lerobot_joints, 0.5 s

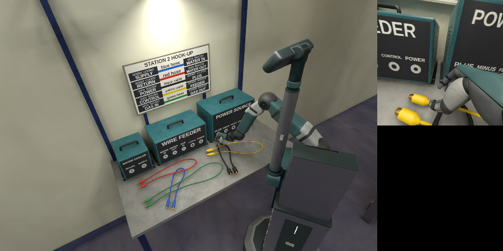R joints -72 52 108 -31 46, 220 607 914, -30 49 -82, 80 60 7, 21, tips 15 22 124, 15 72 126, 6 44 75. Torso joints 722. Base. Camera -875 186 1977, 69 41 -59, 44 -89 -10
{"j1.pos": -72.0, "j2.pos": 51.6, "j3.pos": 107.6, "j4.pos": -31.4, "j5.pos": 45.8, "grip.pos": 21, "thumb_x.pos": 15.0, "thumb_y.pos": 22.2, "thumb_z.pos": 123.9, "index_x.pos": 15.0, "index_y.pos": 71.8, "index_z.pos": 125.6, "middle_x.pos": 6.0, "middle_y.pos": 43.7, "middle_z.pos": 74.5, "t1.pos": 721.6, "forward.pos": 0.0, "left.pos": 0.0, "turn_left.pos": 0.0}

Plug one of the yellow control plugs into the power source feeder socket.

{"j1.pos": -73.4, "j2.pos": 54.5, "j3.pos": 104.4, "j4.pos": -31.1, "j5.pos": 45.8, "grip.pos": 21, "thumb_x.pos": 15.1, "thumb_y.pos": 22.2, "thumb_z.pos": 123.9, "index_x.pos": 15.6, "index_y.pos": 71.3, "index_z.pos": 125.1, "middle_x.pos": 5.9, "middle_y.pos": 43.7, "middle_z.pos": 74.6, "t1.pos": 721.6, "forward.pos": 0.2, "left.pos": 0.0, "turn_left.pos": 0.0}
